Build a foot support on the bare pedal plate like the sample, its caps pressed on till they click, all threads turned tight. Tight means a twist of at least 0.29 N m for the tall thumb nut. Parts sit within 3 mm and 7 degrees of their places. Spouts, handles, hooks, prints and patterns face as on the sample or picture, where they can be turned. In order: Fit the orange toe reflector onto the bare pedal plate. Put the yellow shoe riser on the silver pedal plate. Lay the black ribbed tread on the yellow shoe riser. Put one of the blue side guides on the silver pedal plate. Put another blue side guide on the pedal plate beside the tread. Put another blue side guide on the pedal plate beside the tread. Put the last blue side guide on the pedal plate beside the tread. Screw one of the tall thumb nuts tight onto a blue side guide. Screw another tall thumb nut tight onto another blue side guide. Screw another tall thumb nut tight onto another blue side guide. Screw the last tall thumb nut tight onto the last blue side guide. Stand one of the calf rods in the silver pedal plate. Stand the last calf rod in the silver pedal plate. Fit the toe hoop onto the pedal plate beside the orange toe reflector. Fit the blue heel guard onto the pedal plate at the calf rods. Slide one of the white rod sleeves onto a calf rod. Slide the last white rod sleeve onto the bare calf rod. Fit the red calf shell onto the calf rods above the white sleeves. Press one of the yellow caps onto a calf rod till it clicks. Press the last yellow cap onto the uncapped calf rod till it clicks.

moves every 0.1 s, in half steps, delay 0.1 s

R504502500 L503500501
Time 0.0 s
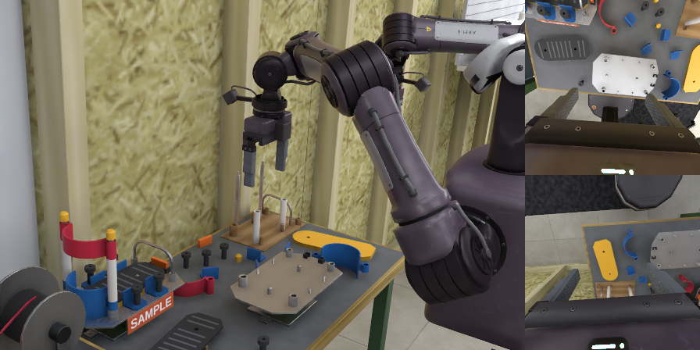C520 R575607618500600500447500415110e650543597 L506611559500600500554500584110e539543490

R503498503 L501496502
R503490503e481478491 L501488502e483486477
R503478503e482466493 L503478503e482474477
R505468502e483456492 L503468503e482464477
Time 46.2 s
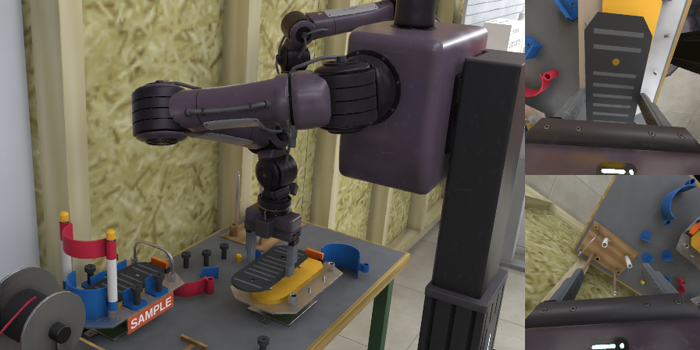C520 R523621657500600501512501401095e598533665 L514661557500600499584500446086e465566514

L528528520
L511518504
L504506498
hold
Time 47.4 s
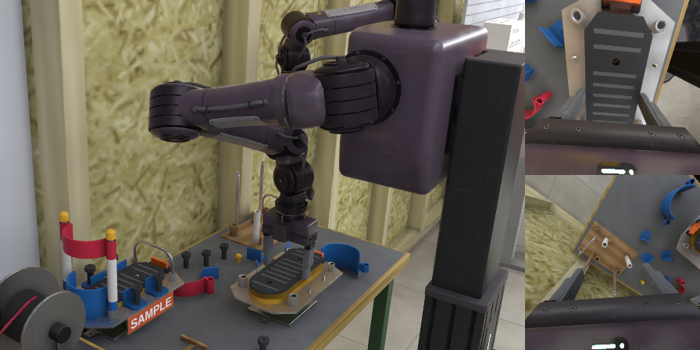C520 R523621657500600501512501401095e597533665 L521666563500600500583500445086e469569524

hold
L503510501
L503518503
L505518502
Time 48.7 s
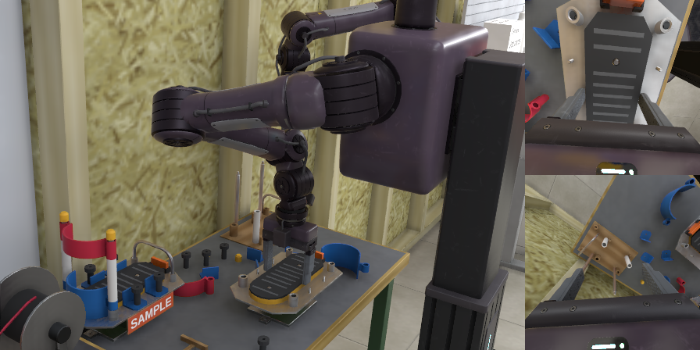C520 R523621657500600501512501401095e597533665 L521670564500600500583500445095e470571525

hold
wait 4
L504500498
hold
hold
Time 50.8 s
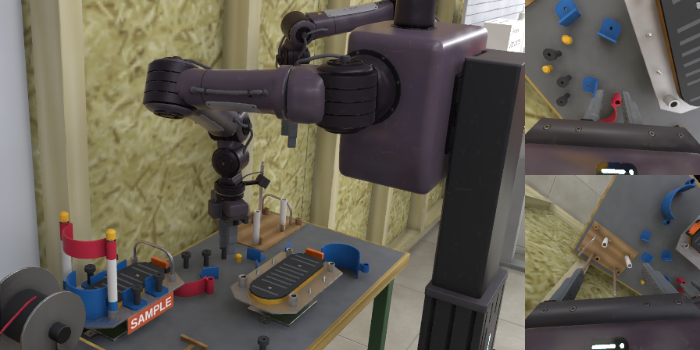C520 R523621657500600501512501401095e598533665 L485666585500600499541499409030e468558526

L478548516501514502500
L493534505
L502518499
hold
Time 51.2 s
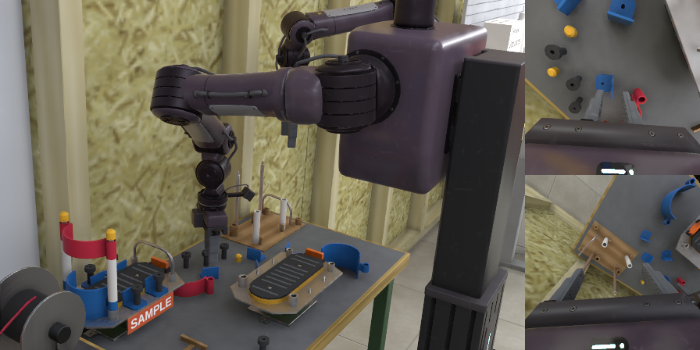C520 R523621657500600501512501401095e598533665 L478675589500600499529499404030e470563530

hold
L504518500502500499500e503512503
L505534502e508522508
L506538499500498500500e510528509
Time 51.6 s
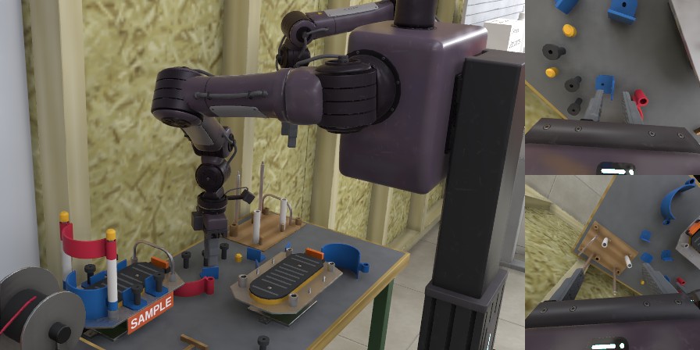C520 R523621657500600501512501401095e598533665 L478677589500600500529500404030e470564530

L506532499
L504520500
hold
L502500499
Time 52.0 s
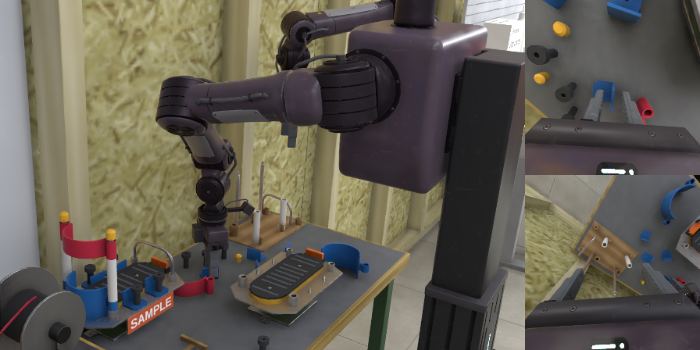C520 R523621657500600501512501401095e598533665 L478684590500600500530500405030e472568532

L502500499500500500471
hold
hold
hold
hold
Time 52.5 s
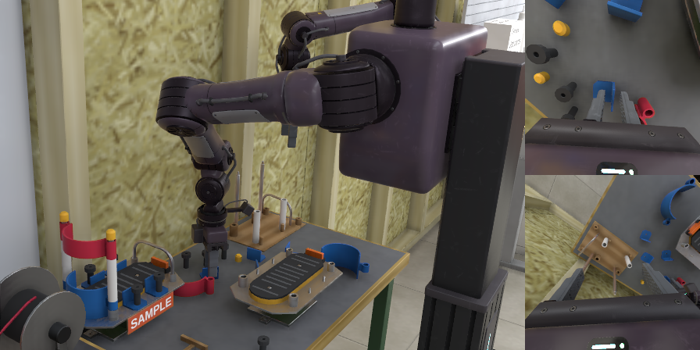C520 R523621657500600501512501401095e598533665 L478684590500600500530500405017e472568532

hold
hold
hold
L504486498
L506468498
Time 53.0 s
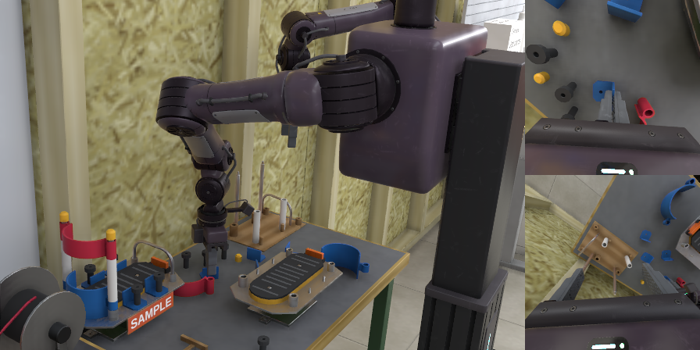C520 R523621657500600501512501401095e598533665 L478684590500600500530500405002e472568532

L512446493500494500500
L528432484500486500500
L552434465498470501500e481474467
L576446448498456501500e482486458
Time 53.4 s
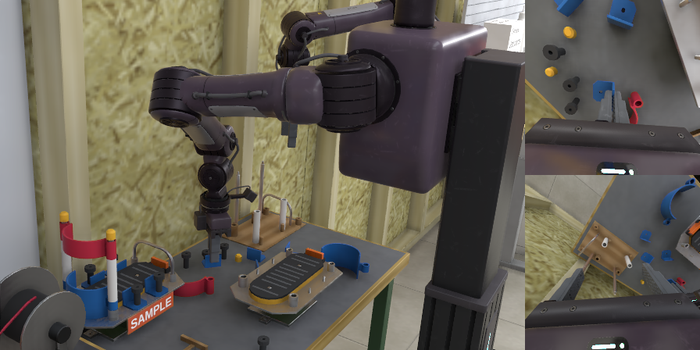C520 R523621657500600501512501401095e598533665 L481673588500600501535501406003e469562527

L589456438500446500500e483496455
L592466435499444498500
L585476440497448499500
L571484452497456499500
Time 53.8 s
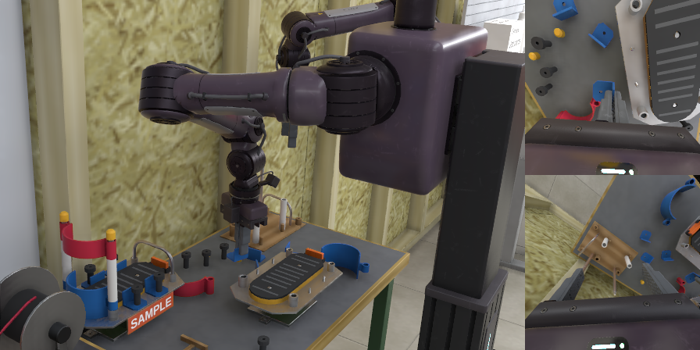C520 R523621657500600501512501401095e598534665 L498663575500600501567501426002e466560519

L549498468500470500500
L530508483500484500500
L516508491
L508504499497498499500
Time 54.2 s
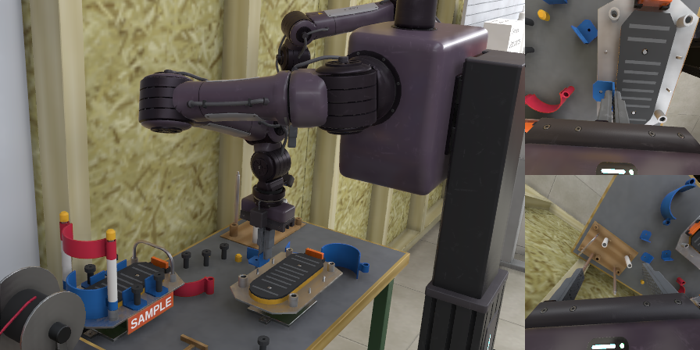C520 R523621657500600501512501401095e598534665 L509661567500600501583501444002e466563518

L504502500
hold
L504502500
L503510501501500502500
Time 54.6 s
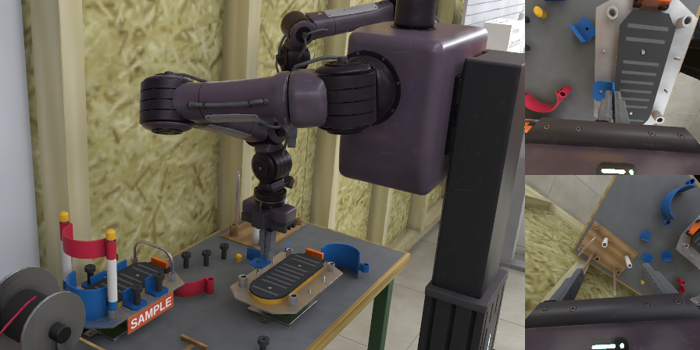C520 R523621657500600501512501401095e598534665 L510662567500600500583500444002e466564519

L503516503
L503518503
L503516501
L504514500
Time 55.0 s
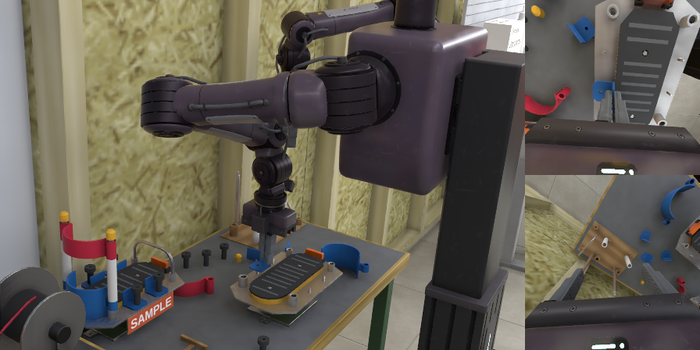C520 R523621657500600501512501401095e598534665 L509665567500600500583500444002e466566519

L504512500
L504508500
hold
hold
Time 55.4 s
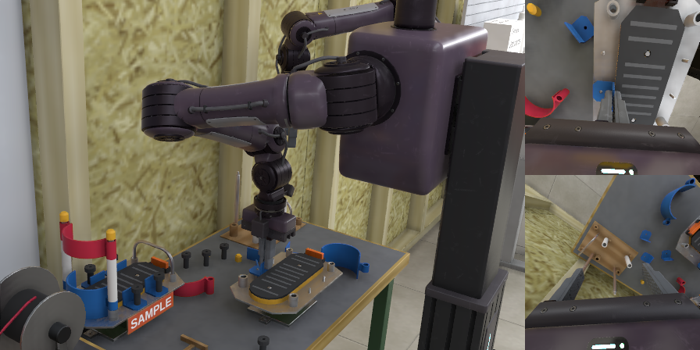C520 R523621657500600501512501401095e598534665 L510667567500600500583500444002e467567519

L504508500
L503516501500500500511
L503512501
L504504500
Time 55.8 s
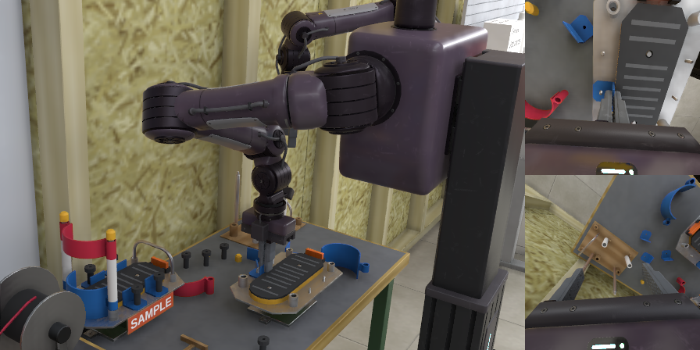C520 R523621657500600501512501401095e598534665 L509669567500600500583500444002e467568519

hold
hold
hold
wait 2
L504486500
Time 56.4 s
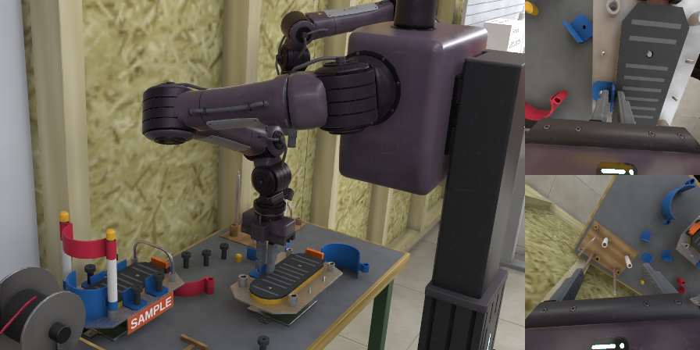C520 R523621657500600501512501401095e598534665 L509669567500600500583500444013e467568519

L503470501e492476486
L502454504498510501500e493462494
L502448510497524503505e496464502
L502462519494548507500e502466519
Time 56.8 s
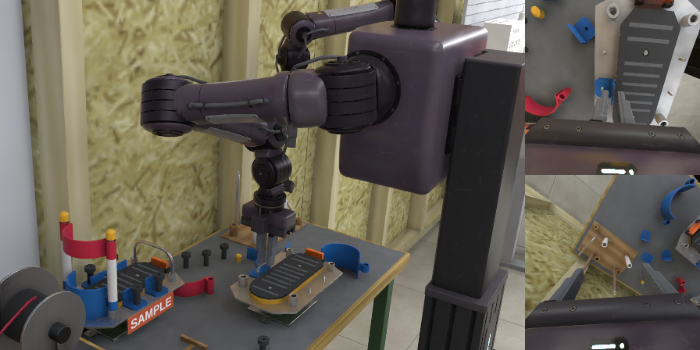C520 R523621657500600501512501401095e598533665 L509663568500600500581500442013e466564520

L501484528492570508500e513450545
L497504534491582510500e518454553
L494514537495588513500e520472546
L494520537497590514500e515494530
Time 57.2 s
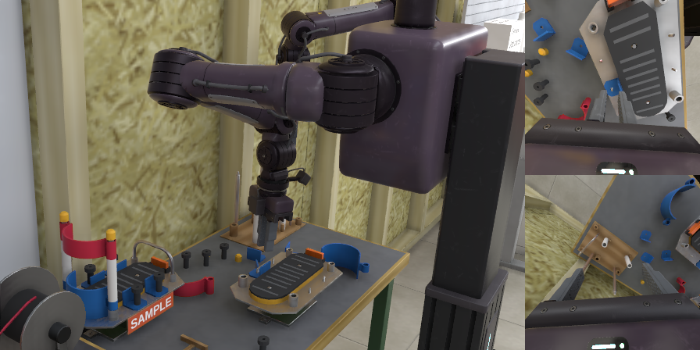C520 R523621657500600501512501401095e597533665 L508658573493600497545500411018e470554531

L495518539499592513500
L497520538501592513500
L498520542504592514500
L498518542506592513500
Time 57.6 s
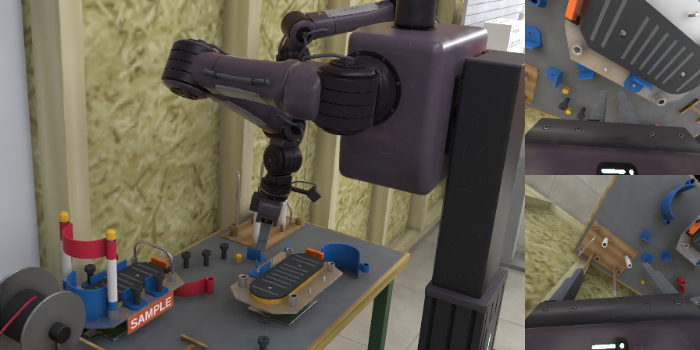C520 R523621657500600501512501401095e597534665 L506662582483598504477501403018e475552540

L499518544507592512500e498478494
L501520543510590509500e493478490
L502520540511590506500e488484481
L504526535511580504500e473516464
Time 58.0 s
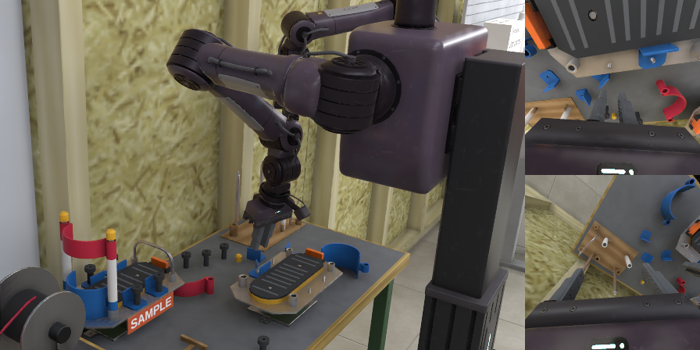C520 R523621657500600501512501401095e597533665 L505666591484596522420500440018e477548542

Re466492497 L504534531511566504500e466546451
L503536518507542501500e470554454
L503532507503520501500e481546467
L505518502500508500500e491528480
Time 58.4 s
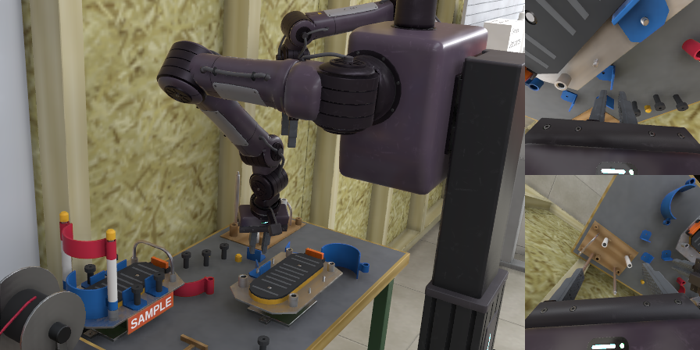C520 R523621657500600501512501401095e597533665 L505673597495594534401500484018e472555536

Le494512485
hold
L504500500
L503504501
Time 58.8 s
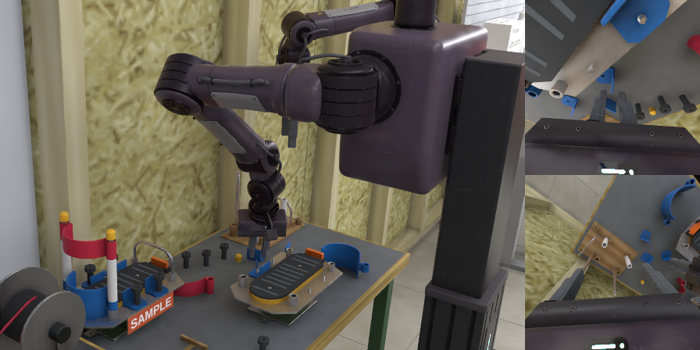C520 R523621657500600501512501401095e598533665 L505675598496594534401500488018e472559534

L504518500e494522485
L504534500e496546480
L503538501e495554474
L502532499e495544474
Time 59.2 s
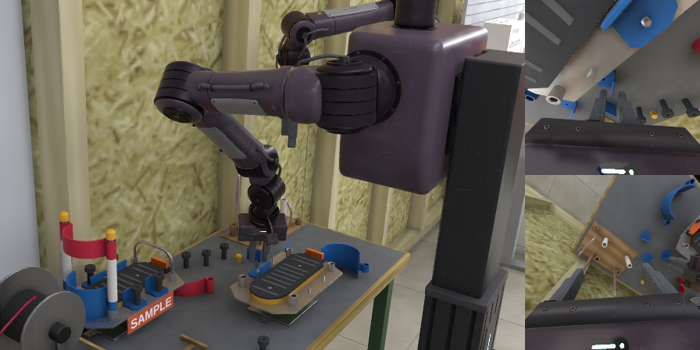C520 R523621657500600501512501401095e597533665 L506679598496594534401500488018e472563533

L504520498e497526482
hold
hold
L504500500500498500482
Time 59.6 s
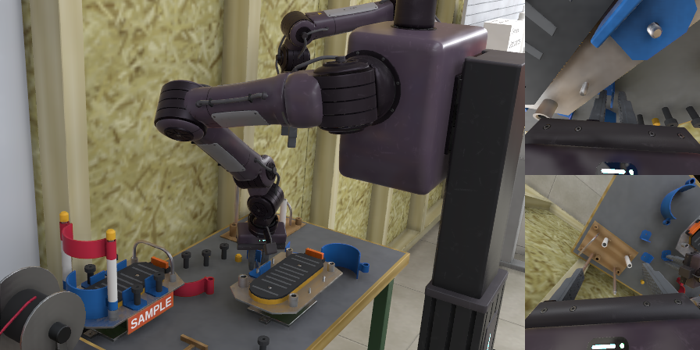C520 R523621657500600501512501401095e598533665 L505683598496594534401500488018e472570530

hold
hold
hold
hold
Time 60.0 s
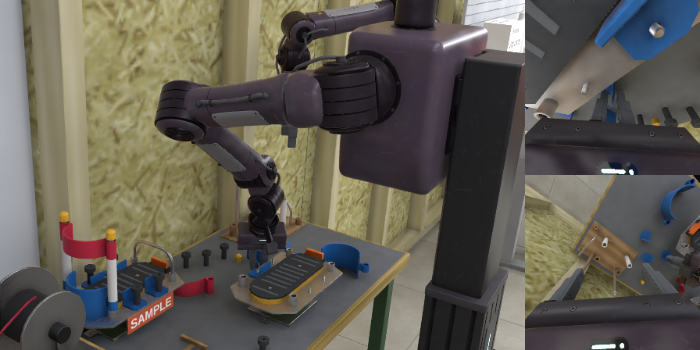C520 R523621657500600501512501401095e598533665 L506683598496594534401500487007e472570530

hold
hold
hold
L503488501
L503470501
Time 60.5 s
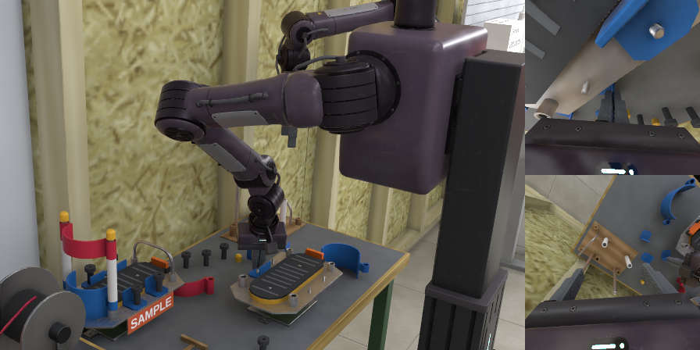C520 R523621657500600501512501401095e597533665 L506683598496594534401500487002e471570530

L503442501
L504418498500502500500
L508406492498504501500
L514406483498508501500
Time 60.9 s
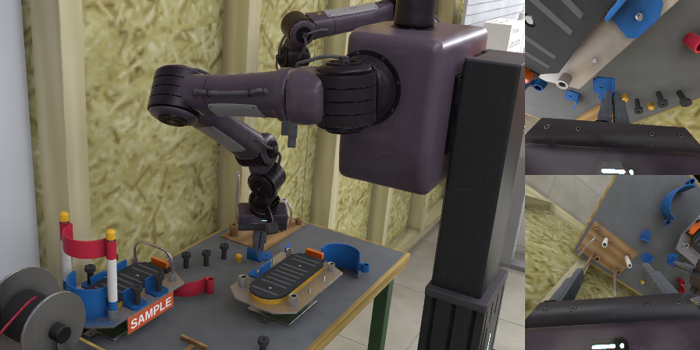C520 R523621657500600501512501401095e597533665 L506668597496594535401500488002e469562528

L525428461498518501500
L537456439500530500500
L549484416500540500500e481474434
L555504400500548500500
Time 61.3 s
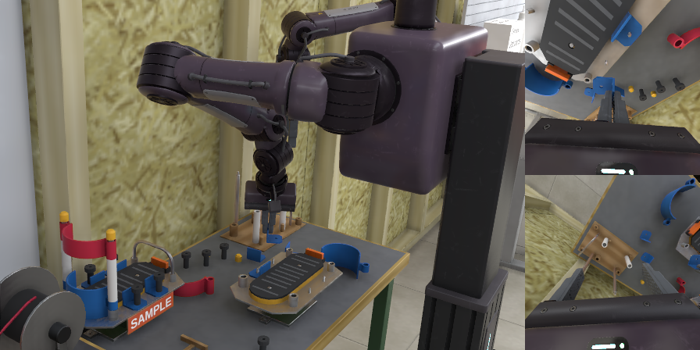C520 R523621657500600501512501401095e598533665 L511654587502594535400500506002e466551521

L560512396500550500500e482518408
L559514399500548500500e482550388
L553518410498542501500e494562389
L542520425498536501500e502552399
